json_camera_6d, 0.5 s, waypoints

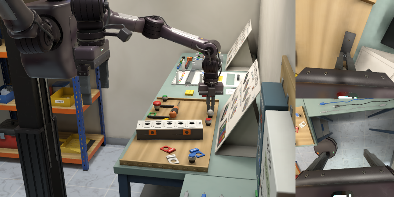R -128 -18 936, 4 93 36, -24 35 -90, 110. L 294 44 1766, 4 93 36, 100 -2 -7, 8. Base. Camera 711, -4 -93 -35
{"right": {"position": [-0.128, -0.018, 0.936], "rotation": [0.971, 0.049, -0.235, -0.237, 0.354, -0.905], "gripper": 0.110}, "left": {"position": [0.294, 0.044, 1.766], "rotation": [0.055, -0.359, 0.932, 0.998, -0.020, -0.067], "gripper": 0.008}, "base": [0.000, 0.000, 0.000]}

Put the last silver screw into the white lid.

{"right": {"position": [-0.128, -0.018, 0.936], "rotation": [0.971, 0.050, -0.235, -0.237, 0.354, -0.905], "gripper": 0.110}, "left": {"position": [0.292, 0.020, 1.756], "rotation": [0.055, -0.359, 0.932, 0.998, -0.020, -0.067], "gripper": 0.000}, "base": [0.000, 0.000, 0.000]}
